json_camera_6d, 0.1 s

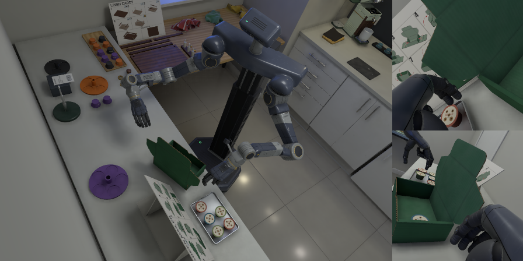R -264 -44 1473, 19 76 62, 32 54 -77, 24, tips 15 27 124, 21 67 125, 5 66 125, -13 67 122, -28 69 109. L 79 245 1368, -28 63 72, 80 -26 54, 76, tips 15 -1 124, 24 -92 126, 6 -92 125, -10 -41 66, -21 -39 59. Base. Camera 1334, 16 -59 -79
{"right": {"position": [-0.264, -0.044, 1.473], "rotation": [0.927, -0.347, 0.145, 0.324, 0.543, -0.774], "gripper": 0.024, "thumb": [0.015, 0.027, 0.124], "index": [0.021, 0.067, 0.125], "middle": [0.005, 0.066, 0.125], "ring": [-0.013, 0.067, 0.122], "little": [-0.028, 0.069, 0.109]}, "left": {"position": [0.079, 0.245, 1.368], "rotation": [-0.529, -0.728, 0.437, 0.802, -0.260, 0.537], "gripper": 0.076, "thumb": [0.015, -0.001, 0.124], "index": [0.024, -0.092, 0.126], "middle": [0.006, -0.092, 0.125], "ring": [-0.010, -0.041, 0.066], "little": [-0.021, -0.039, 0.059]}, "base": [0.000, 0.000, 0.000]}

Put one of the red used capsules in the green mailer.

{"right": {"position": [-0.264, -0.044, 1.473], "rotation": [0.927, -0.346, 0.145, 0.324, 0.544, -0.774], "gripper": 0.024, "thumb": [0.014, 0.027, 0.125], "index": [0.021, 0.066, 0.125], "middle": [0.005, 0.067, 0.125], "ring": [-0.013, 0.067, 0.122], "little": [-0.028, 0.070, 0.109]}, "left": {"position": [0.077, 0.289, 1.343], "rotation": [-0.536, -0.725, 0.433, 0.798, -0.267, 0.540], "gripper": 0.075, "thumb": [0.015, -0.001, 0.124], "index": [0.024, -0.092, 0.125], "middle": [0.006, -0.092, 0.125], "ring": [-0.010, -0.041, 0.065], "little": [-0.022, -0.039, 0.059]}, "base": [0.000, 0.000, 0.000]}
